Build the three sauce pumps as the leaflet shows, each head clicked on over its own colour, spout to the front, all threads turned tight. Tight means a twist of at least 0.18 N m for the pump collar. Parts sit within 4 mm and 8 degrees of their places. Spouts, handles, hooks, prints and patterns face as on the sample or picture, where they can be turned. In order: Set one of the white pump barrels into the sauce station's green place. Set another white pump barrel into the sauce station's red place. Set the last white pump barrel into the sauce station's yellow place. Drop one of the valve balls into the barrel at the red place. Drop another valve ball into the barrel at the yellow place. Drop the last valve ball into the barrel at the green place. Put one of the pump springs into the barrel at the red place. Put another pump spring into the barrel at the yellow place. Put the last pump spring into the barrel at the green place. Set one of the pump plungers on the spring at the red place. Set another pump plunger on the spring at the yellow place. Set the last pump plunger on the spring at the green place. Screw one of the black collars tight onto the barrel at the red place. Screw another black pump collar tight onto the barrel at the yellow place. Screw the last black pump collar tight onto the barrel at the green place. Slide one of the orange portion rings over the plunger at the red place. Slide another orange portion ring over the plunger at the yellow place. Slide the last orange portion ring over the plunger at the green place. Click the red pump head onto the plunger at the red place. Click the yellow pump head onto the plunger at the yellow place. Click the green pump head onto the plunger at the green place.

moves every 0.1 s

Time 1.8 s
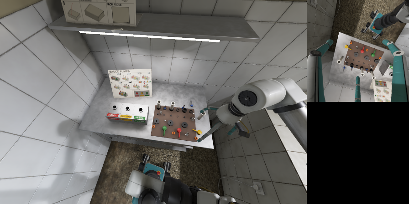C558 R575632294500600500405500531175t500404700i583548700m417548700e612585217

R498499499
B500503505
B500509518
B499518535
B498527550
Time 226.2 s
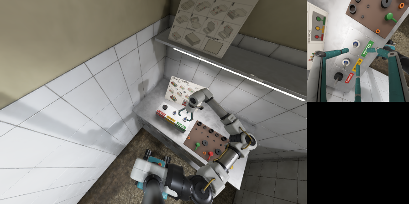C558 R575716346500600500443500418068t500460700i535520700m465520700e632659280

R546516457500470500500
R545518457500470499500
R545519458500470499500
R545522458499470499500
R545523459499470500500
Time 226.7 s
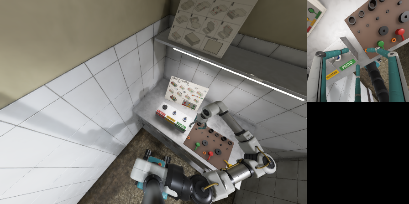C558 R596724328500600500485500401068t500460700i535520700m465520700e644662254

R544525460499470500500
R543528460500470500500
R542531461500470499500
R540534463500470499500
R537538465500470500500
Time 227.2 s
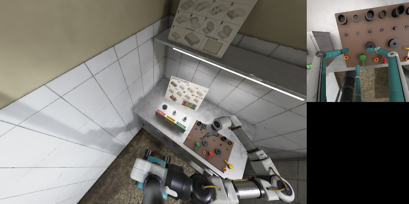C558 R616738311500600500531500405068t500460700i535520700m465520700e647662228

R532542470500471500500
R526544475500473500500
R516537484500479499500
R508529491500485499500
R502516497500491499500
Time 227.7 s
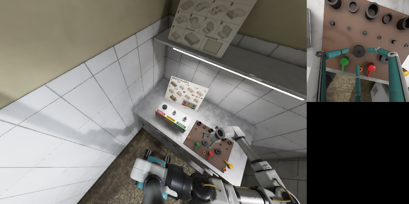C558 R627756302500600499563500423068t500460700i535520700m465520700e646662218

hold
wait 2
R498499499
hold
hold
R498510499
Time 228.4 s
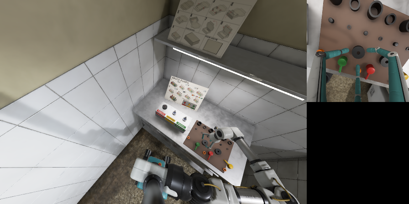C558 R627758302500600499566499425068t500460700i535520700m465520700e646663218

R498520499501500500500
R498526499
R499523500
R499515499
R499506499500500500500
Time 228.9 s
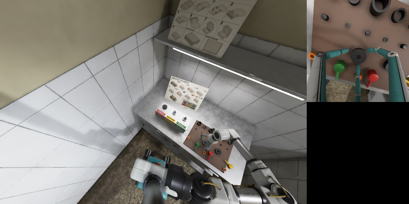C558 R627767301500600500566500425068t500460700i535520700m465520700e646665220

R498501499
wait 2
Rt500503500i497499500m503498500
Rt500505500i495498500m505497500
Rt500505500
Rt500506500i496497500m505497500
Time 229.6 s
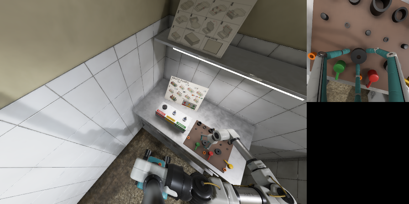C558 R627768301500600500566500425059t500464700i531518700m469518700e646665220

Rt500506500i496497500m505497500
Rt500506500i496497500m505497500
Rt500506500i495498500m505497500
Rt500502499i498499499m502499499
Rt500505498i493496498m508496497
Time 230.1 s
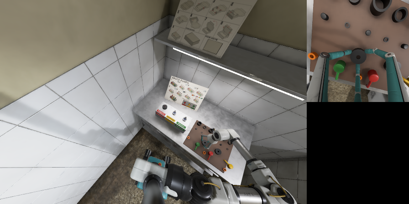C558 R627768301500600500566500425049t500470700i528516700m473516700e646665220

Rt500509497i488492496m513493496
R499497500t500512497i485491496m516491496
R499491500500498500500m515491496
R498483501500494500500i485492496
R493470505500485500500
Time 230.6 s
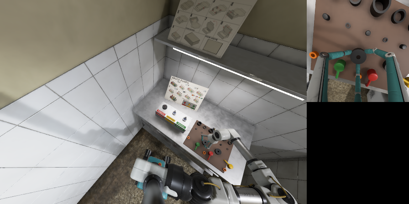C558 R627765301500600500568500427047t500471699i527515699m474515699e646665219

R488458511500475500500
R480449520500467500500
R473447528500462500500e502496525
R468449533500460500500e501496537
R465452537500459500500
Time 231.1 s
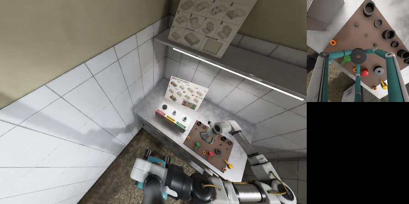C558 R618745311500600500595500468047t500471699i527515699m474515699e647663228

R463455538500459500500
R461458540500460500500
R460460541500460500500
R458463542500460500500
R457465543500459500500
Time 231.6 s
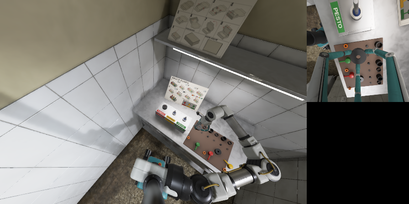C558 R601727329499600500595501530047t500471699i527515699m474515699e644663252

R456467543500459500500
R455470544500459499500
R454472544501460500500t500510498i484493496
R453475545501460500500
R452479545501460500500
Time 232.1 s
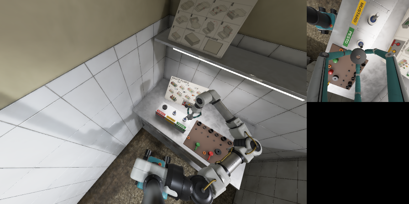C558 R582714348500600499560501580047t500471699i527516699m474515699e633659278

R452487543501460500500
R454495539500463500500
R463503529501470500500
R474509518501479500500
R486508508501488500500
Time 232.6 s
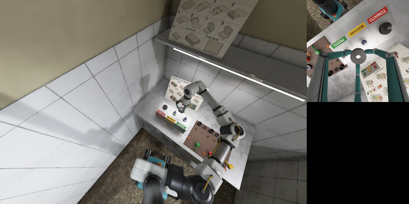C558 R565713363500600499512501599047t500471699i527516699m474515699e619657296

R494504502
hold
hold
hold
hold
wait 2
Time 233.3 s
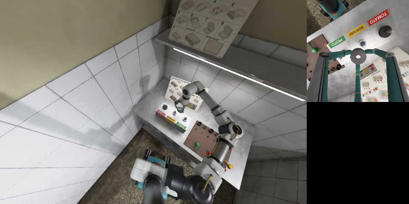C558 R563714364500600500507500600047t500471699i527516699m474515699e618658297

R489501502
R480504505
R475509507
R478512506
R486513503i485491496m515492496
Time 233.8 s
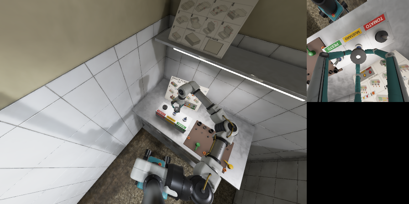C558 R556718367500600500507500600047t500471699i527516699m474515699e614659301

R493512501
R497511499
R498512499
R499517499
R499523499
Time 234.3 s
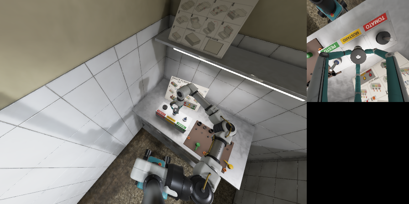C558 R555724367500600500508500600047t500471699i527515699m474515699e613662301

R499528499
R499530499
R499526499
R498519499
R499510499
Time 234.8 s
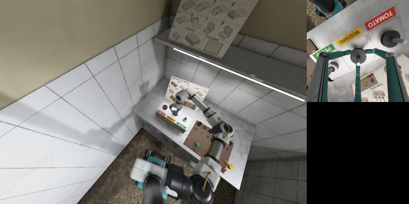C558 R555736367500600500508500600047t500471699i527515699m474515699e613668300

hold
hold
Ri484493496
hold
R498502499500503500500
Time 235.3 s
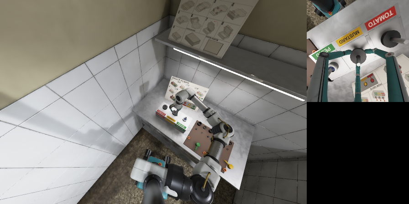C558 R555736367500600500508500600047t500471699i528515699m475515699e614668300

R498502500500521500500
R498502500500542500500
R498501500499557500500
R498499499500562500500
R498499499500563500500
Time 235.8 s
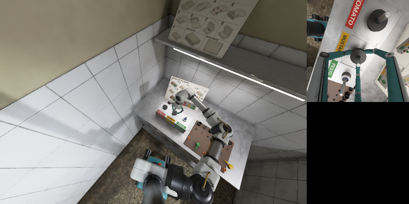C558 R555737367500600500570500571047t500471699i527515699m474516699e613670300

R498499499500563500500
R498499500500564500500
R498499500500564500500
R499499500500564500500
R499499499500563500500
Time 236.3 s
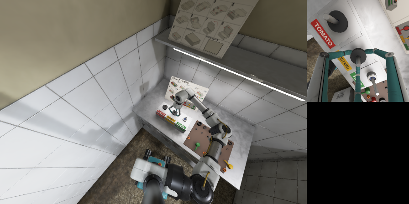C558 R555737367500600500598500482047t500471699i527515699m474516699e613672300

R499499499500563500500
R499499499500563500500
R499499499500564500500
R499499499500564500500
R499499499500564500500
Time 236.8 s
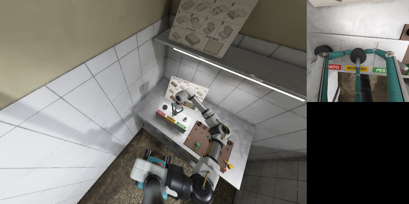C558 R555737367500600500540500408047t500471699i527515699m474515699e612675300

R499499499500563500500i483494496m514491496
R499499499500563500500
R499499499499563500500
R499499498500564500500
R499499498500564500500
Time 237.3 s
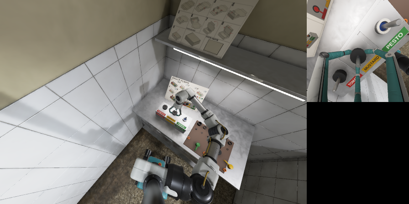C558 R555737367500600500446500416047t500471699i527515699m474515699e611677299

R499499498500564500500
R499499498500563500500
R499499498500563500500i486493496
R498499498500563500500
R498499499500564500500
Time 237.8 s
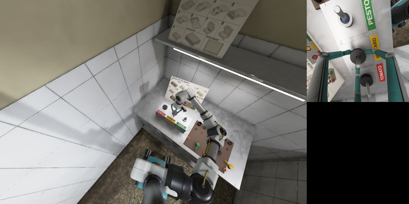C558 R556737367500600500400500497047t500471699i526516699m473514699e611681299

R498499499500560500500
R499499499500542500500
R499499499500521500500m516493497
hold
hold
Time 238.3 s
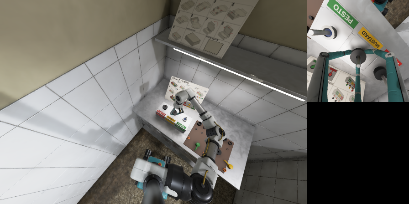C558 R556737367500600500410500543047t500471699i526516699m473515700e610683299

hold
Rt500508499i489494498m512494497
R498499499500499500500t500503499i496498499m504498499
R498499499500498500500t500499500i501500500m499500500
R498499499500494500500t500499500i501501500m499501500
R499499499500478500500t500498500i502501500m499501500
R499499499500459500500t500498500i502501500m499502500
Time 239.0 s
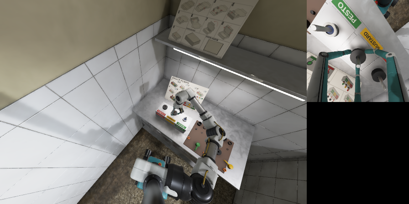C558 R556737367500600500404500528052t500469699i528517699m470516700e610683299

R499499500500446500500t500494500i505502500m496503500
R498498500500440500500i504502500m496503500
R498498500501437500500i502501500m497502499
R498499500501436500500m500500499
R498499500500436500500m501500500
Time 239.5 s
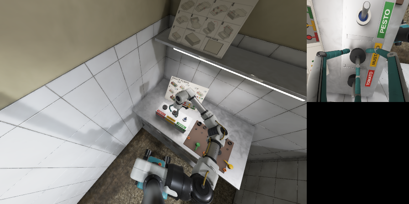C558 R555737367499600500421500439061t500463699i532518699m467519699e611679299

R499499500500437499500
R499499499500437500500
R498499499500436500500
R498498499500436500500
R498499499500436500500
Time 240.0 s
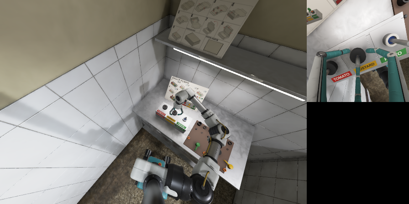C558 R555737367500600500507500400061t500463699i532518699m468519700e612675300

R498499499500437500500
R499499499501437500500
R499499499501436500500
R498499499500436500500
R498499499500436500500
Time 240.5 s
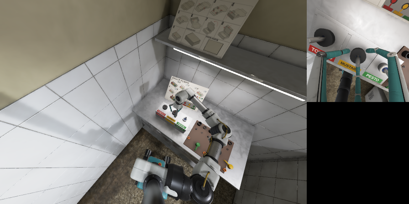C558 R555737367500600500587500450061t500463699i532518699m468519700e613672300

R498498499500437500500
R499498499500437500500
R499499498500436500500
R499499499500436500500
R499499499500440500500
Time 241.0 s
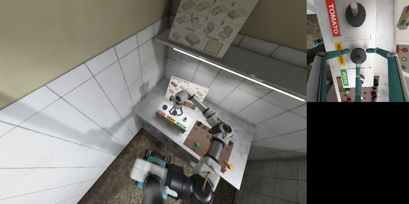C558 R555737367500600500590500544061t500463699i532518699m468519700e613670300

R499499499500458500500
hold
hold
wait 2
Rt500502500i498499500m502498500
Rt500504500i496498500m504497500
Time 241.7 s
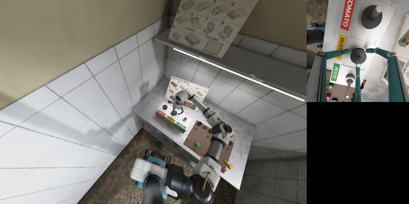C558 R555737367500600499575500567059t500464699i531518699m469518700e613669300

Rt500504500m504497500
Rt500504500i496498500m505497500
Rt500504500i501500500m505498500
Rt500504500m505498500
Rt500504500m500500499
Rt500502499i495497499m505497498
Rt500506498i489494498m510493497
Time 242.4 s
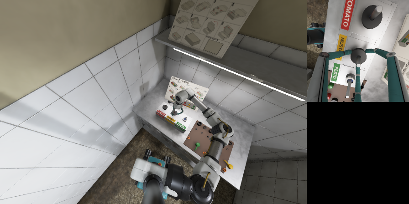C558 R555737367500600499575500566050t500470699i529517699m473516699e613669300

Rt500510497i485491497m516490496
R498498499500503500500i486492497
R498498499500521500500t500510498m515492496
R498499500500542500500
R498499500500557500500
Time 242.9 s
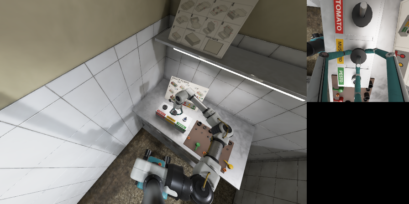C558 R555738367500600499592501540048t500471699i528516699m474515699e613670300

R498499500500562499500m514491496
R498499500500563499500
R499499500500564499500
R499499500500564500500
R499499500500564500500
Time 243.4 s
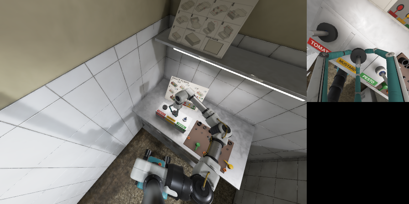C558 R555738367500600499584500446048t500471699i528516699m474515699e612672300

R499499499500564500500i486494497m514491496
R500499499500564500500
R500499499500564500500
R500499499500564500500
R499499499500564500500
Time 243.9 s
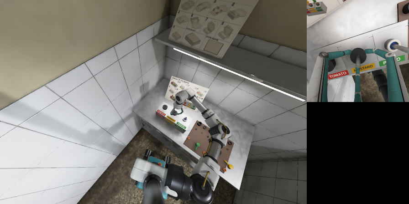C558 R555738367499600500502500400048t500470699i528515699m474514699e612674300

R499499499500563500500
R499499498500563500500e498510499
R499499498499564500500
R499499498499564500500
R499499498500564500500
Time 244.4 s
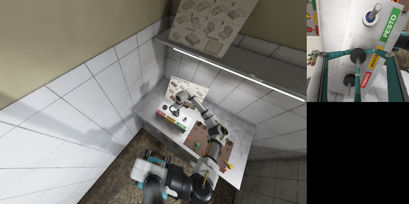C558 R555738367500600500418500443048t500470699i528515699m474514699e611678299

R499499498500564500500
R499499498500564500500
R498499498499564500500
R498499498500560500500
R498499498500542500500
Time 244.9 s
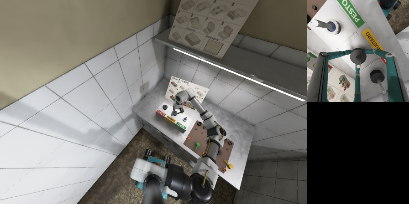C558 R556738367500600500406500533048t500471699i527516699m473514699e610682299

hold
hold
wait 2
Rt500508499i491495498m511494498
R498498498500498500500t500503499i497498499m504498499
R498498498500497500500t500499500i501500500m499500500
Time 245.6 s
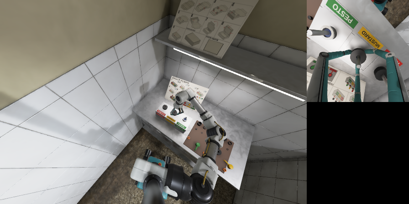C558 R556738367500600500410500543048t500471699i527516699m472514700e610682299

R498499499500493500500t500499500i501501500m499501500
R498499499500477500500t500498500i502501500m499501500
R498499500500459500500t500498500i503501500m499501500
R498498500500445500500t500495500i504502500m497503500
R499498500500439500500t500495500i503501500
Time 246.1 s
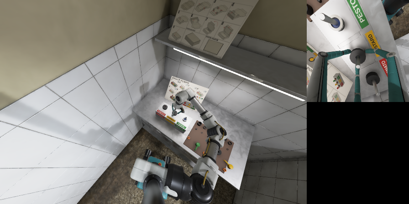C558 R555738367500600500400500502056t500467699i531518699m469516700e611681299

R499499500500437500500
R499499500501436500500m500501500
R499499500501436500500m500501500
R498499499500436500500
R498499500500436499500
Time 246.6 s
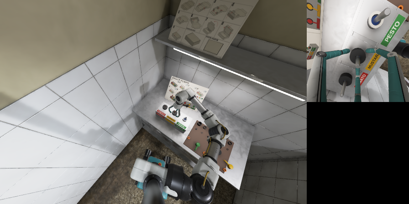C558 R555738367499600500443499418061t500463699i532518699m468518700e612677300

R498499500500435499500
R498499499500435500500
R498498499500436500500
R499499499501436500500
R498499499500436500500
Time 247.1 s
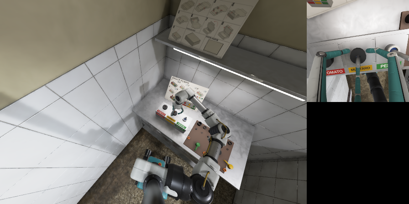C558 R555738367500600500537500407061t500463699i532518699m468518700e612673300

R498499498500436500500
R498498499500436500500
R498498499500436500500
R499499499500435500500
R499499499500435500500
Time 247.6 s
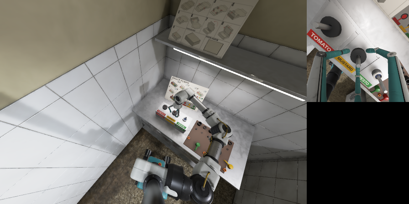C558 R555738367500600500598500480061t500463699i532518699m468518700e613671300

R499499499500436500500
R499499498500436500500
R499499499500436500500
R499499499500436500500
R499499499500439500500
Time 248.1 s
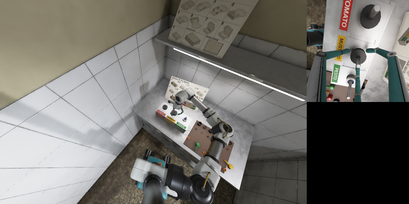C558 R555738367500600500570500571061t500463699i532518699m468518700e613668300

R499499499500457500500
hold
hold
hold
hold
Rt500502501i498499501m503499500
